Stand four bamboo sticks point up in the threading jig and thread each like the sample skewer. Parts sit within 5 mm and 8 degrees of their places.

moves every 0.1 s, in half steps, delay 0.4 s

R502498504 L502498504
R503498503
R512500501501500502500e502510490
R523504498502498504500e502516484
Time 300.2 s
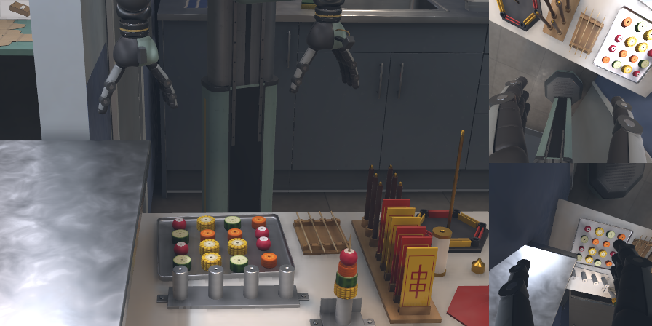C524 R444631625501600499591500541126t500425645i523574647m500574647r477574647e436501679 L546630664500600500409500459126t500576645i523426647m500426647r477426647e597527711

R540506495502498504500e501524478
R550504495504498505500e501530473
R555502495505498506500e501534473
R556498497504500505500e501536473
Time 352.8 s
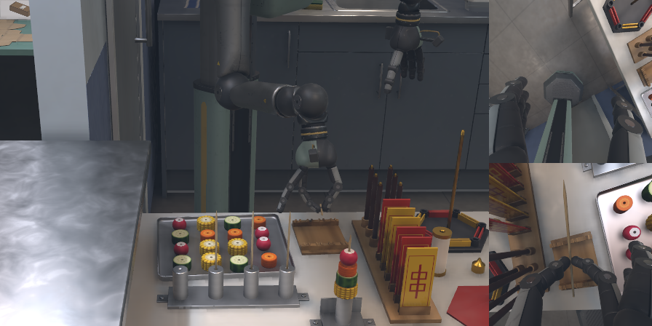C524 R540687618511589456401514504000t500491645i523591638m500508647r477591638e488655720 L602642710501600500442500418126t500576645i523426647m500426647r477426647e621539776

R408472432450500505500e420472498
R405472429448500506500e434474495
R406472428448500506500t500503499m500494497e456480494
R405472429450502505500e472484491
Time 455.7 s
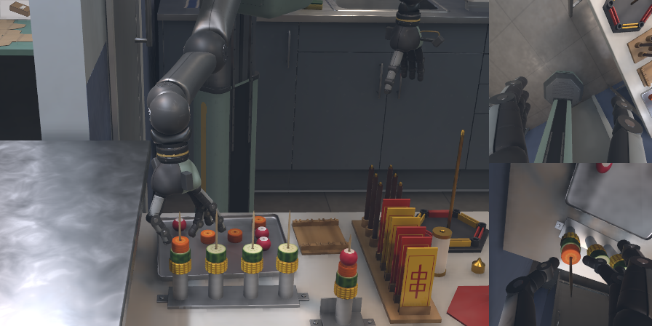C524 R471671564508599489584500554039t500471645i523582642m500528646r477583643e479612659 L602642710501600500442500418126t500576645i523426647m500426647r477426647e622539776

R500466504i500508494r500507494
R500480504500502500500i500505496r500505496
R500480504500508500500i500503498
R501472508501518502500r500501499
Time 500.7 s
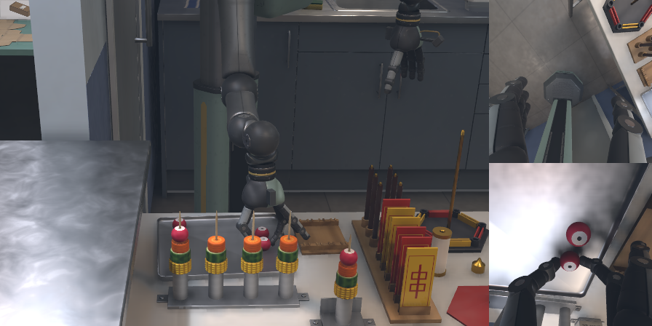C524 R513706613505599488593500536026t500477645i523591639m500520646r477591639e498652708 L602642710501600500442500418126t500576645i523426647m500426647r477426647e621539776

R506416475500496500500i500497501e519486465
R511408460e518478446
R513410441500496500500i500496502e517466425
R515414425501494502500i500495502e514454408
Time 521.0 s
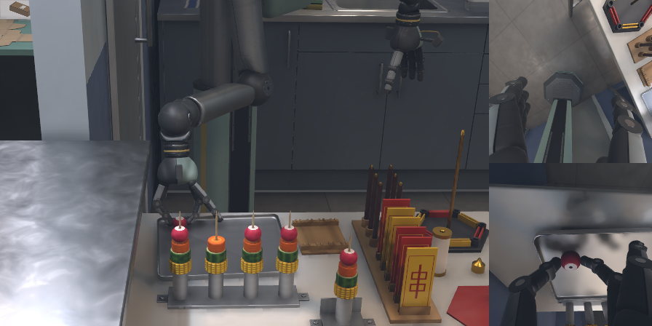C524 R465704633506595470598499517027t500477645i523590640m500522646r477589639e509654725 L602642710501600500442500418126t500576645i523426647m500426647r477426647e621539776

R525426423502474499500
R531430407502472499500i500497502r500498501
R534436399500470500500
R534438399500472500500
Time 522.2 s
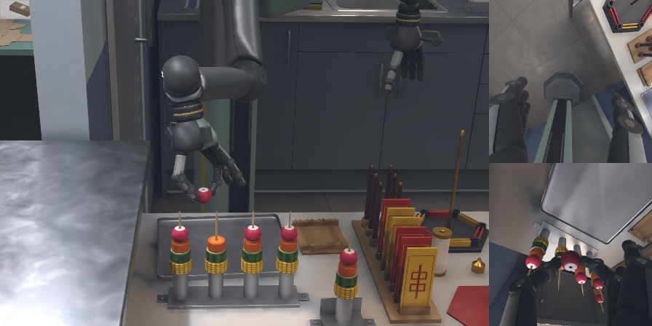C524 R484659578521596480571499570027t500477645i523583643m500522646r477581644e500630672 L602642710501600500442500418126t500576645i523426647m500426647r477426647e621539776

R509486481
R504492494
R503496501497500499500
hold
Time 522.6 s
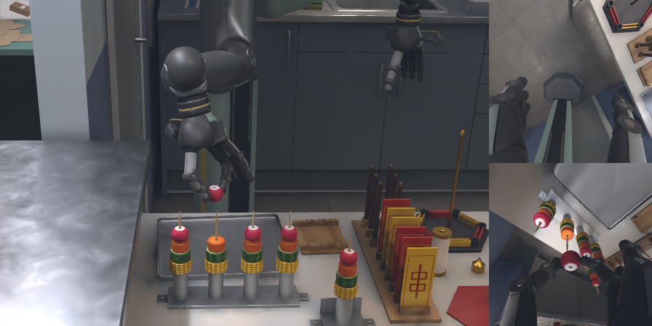C524 R488653565524595482563499578027t500477645i523580644m500522646r477579645e493616660 L602642710501600500442500418126t500576645i523426647m500426647r477426647e622539776

hold
hold
hold
hold
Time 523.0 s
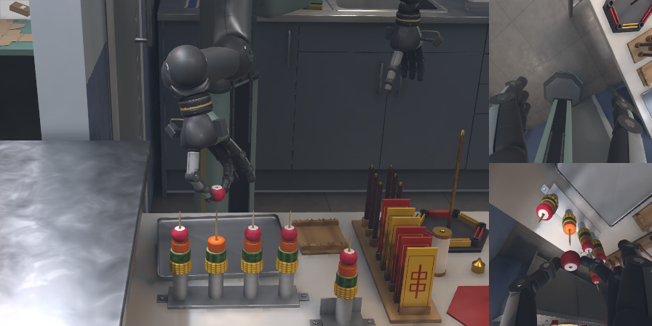C524 R488652565525595481563499578027t500477645i523580645m500522646r477578645e493615660 L602642710501600500442500418126t500576645i523426647m500426647r477426647e622539776

R500496504
hold
R500496504
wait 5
R498504505
R497512503
R499518503
R499518503
R500516504
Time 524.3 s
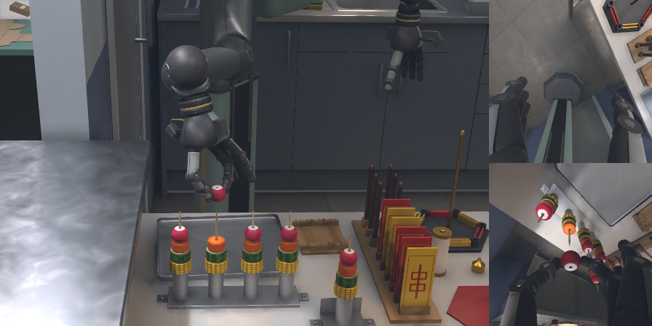C524 R488653565525595481563499578027t500477645i523580645m500522646r477578645e493616660 L602642710501600500442500418126t500576645i523426647m500426647r477426647e622539776

R500516504
R500520504
R499526503497500499500
R499532503497500497500
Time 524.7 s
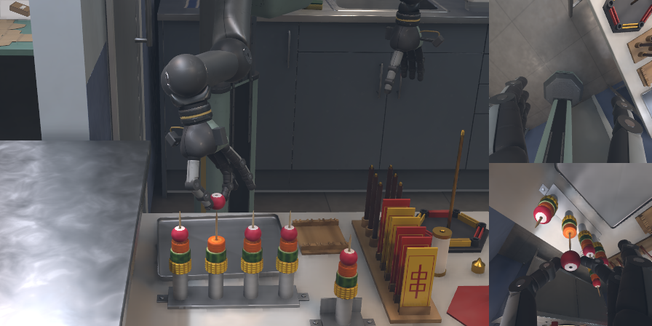C524 R488658565525595481563499578027t500477645i523580645m500522646r477578645e492617661 L602642710501600500442500418126t500576645i523426647m500426647r477426647e622539776

R498540505496500495500
R498542505495500494500
R500542504496500495500
R500530504497500497500
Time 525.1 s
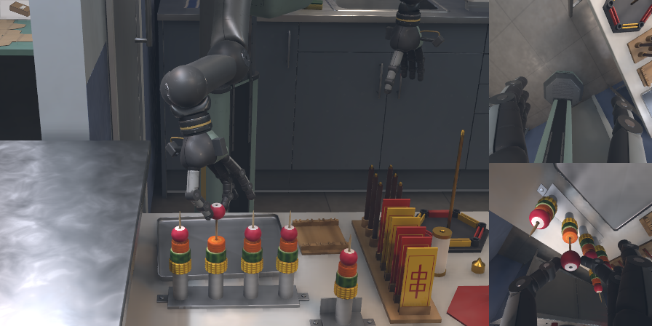C524 R488665565526594480563500578027t500477645i523580645m500522646r477578645e490619662 L602642710501600500442500418126t500576645i523426647m500426647r477426647e622539776

R500516504
hold
R500498504
hold
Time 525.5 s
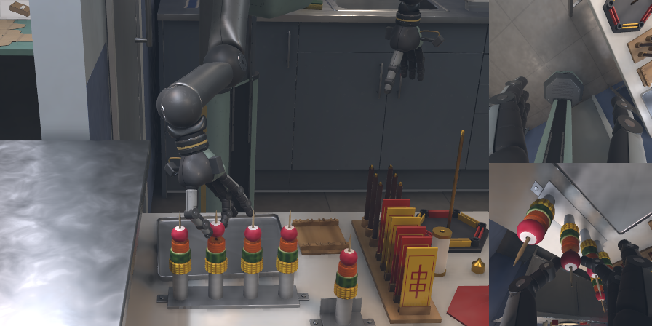C524 R488673565529593477563500578027t500477645i523580645m500522646r477578645e489622664 L602642710501600500442500418126t500576645i523426647m500426647r477426647e622539776

hold
Rt500506498m500491498
Rt500502499m500497499
Rt500499500m500501500
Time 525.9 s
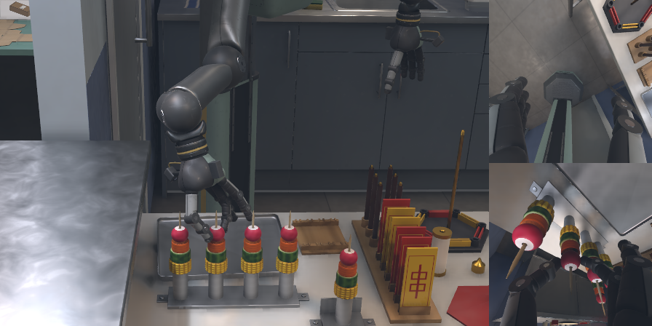C524 R488674565529593477563500578027t500477645i523580645m500522646r477578645e489622665 L602642710501600500442500418126t500576645i523426647m500426647r477426647e622539776

hold
R499494503t500499500
R498488505t500499500m500501500
R490472511t500497500m500503500
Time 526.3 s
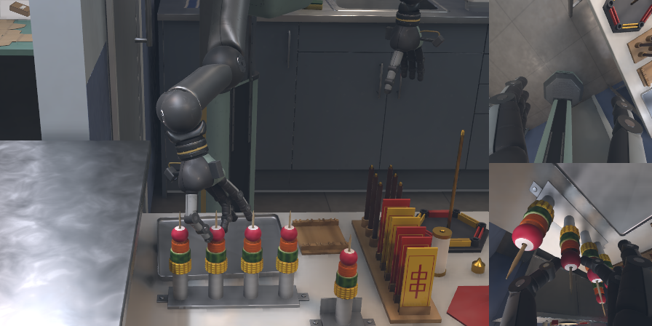C524 R488674565529593477563500578030t500476645i523580645m500524646r477578645e489622665 L602642710501600500442500418126t500576645i523426647m500426647r477426647e622539776

R482454519t500496500i500502499r500502499
R475434533500502500500i500512493m500501500r500512494
R476426548497506499500i500514492m500501500r500514492
R493442567494512496500i500513491r500514492
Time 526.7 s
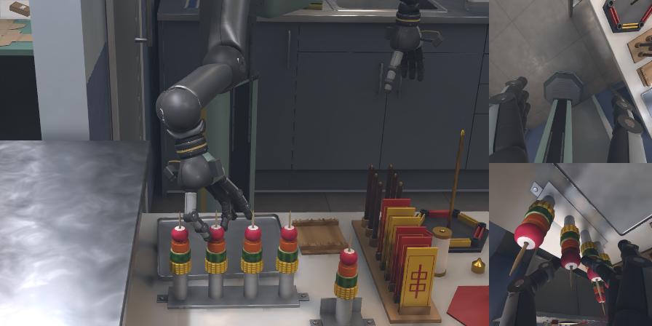C524 R487670566529593477563500578034t500474645i523580645m500526646r477578645e489622665 L602642710501600500442500418126t500576645i523426647m500426647r477426647e622539776

R513468582490518493500t500498500i500511492m500502500r500513491e590544549
R531496594490524492500t500495500i500510492m500505500r500511492
R540512598489526490500t500494500m500506500r500507494
R533514579490522492500
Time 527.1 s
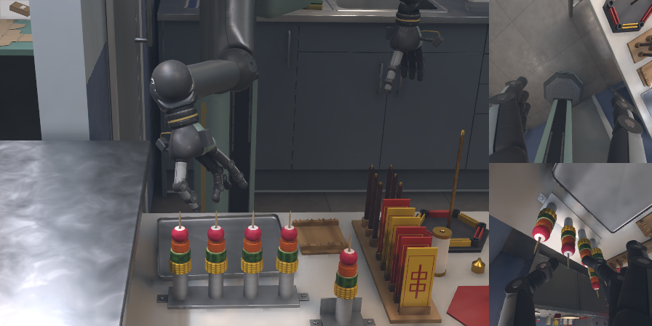C524 R483658575529592473567501575037t500472645i523592637m500527646r477591638e500626668 L602642710501600500442501418126t500576645i523426647m500426647r477426647e622539776

R524512557492516493500r500501499
R512508532i500501499r500504497
R504502514499502498500
Rr500502498
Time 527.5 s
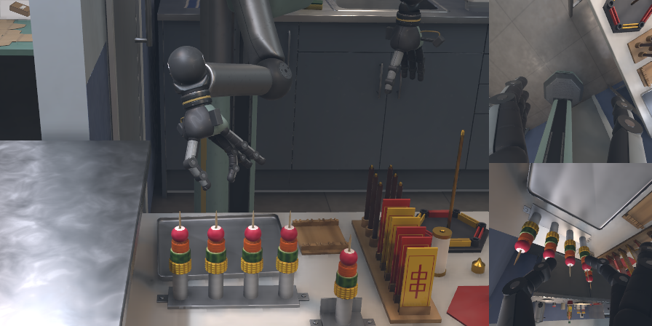C524 R490659593529587460579502562047t500467645i523602630m500532646r477600631e521635684 L602642710500600500442500418126t500576645i523426647m500426647r477426647e621539776

R501498502
hold
hold
hold
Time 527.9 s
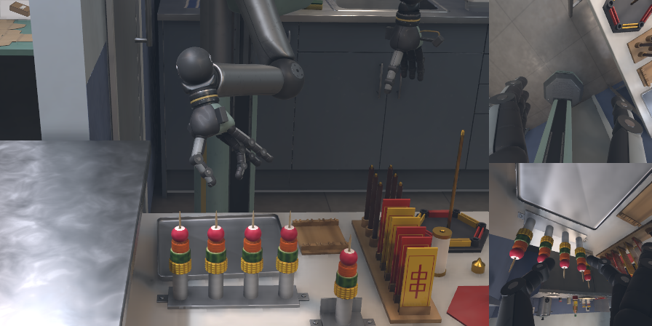C524 R492660597529586457581502559049t500466645i523602629m500533646r477603629e525636688 L602642710501600500442501418126t500576645i523426647m500426647r477426647e621539776

hold
hold
hold
hold
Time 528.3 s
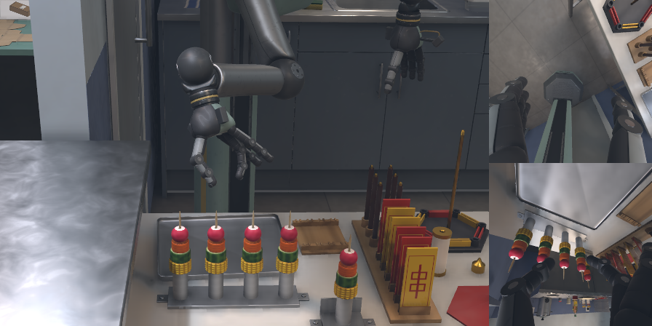C524 R492660597529586458581502559049t500466645i523602629m500533646r477602629e525636688 L602642710501600500442500418126t500576645i523426647m500426647r477426647e621539776

hold
hold
hold
hold
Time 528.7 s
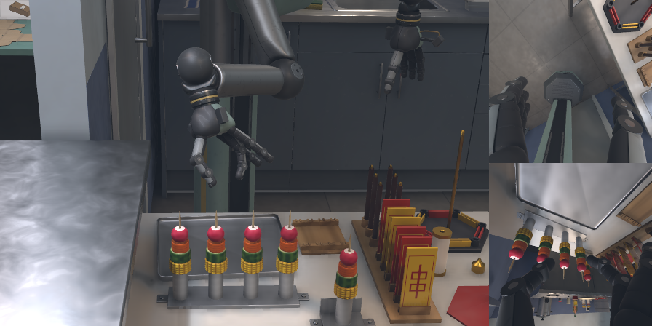C524 R492660597529586458581502559049t500466645i523602629m500533646r477602629e525636688 L602642710501600500442500418126t500576645i523426647m500426647r477426647e621539776

hold
hold
hold
hold
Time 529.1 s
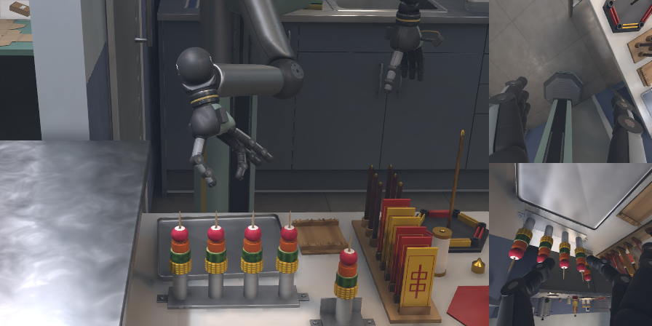C524 R492660597529586458581502559049t500466645i523602629m500533646r477602629e525636688 L602642710501600500442500418126t500576645i523426647m500426647r477426647e621539776

done
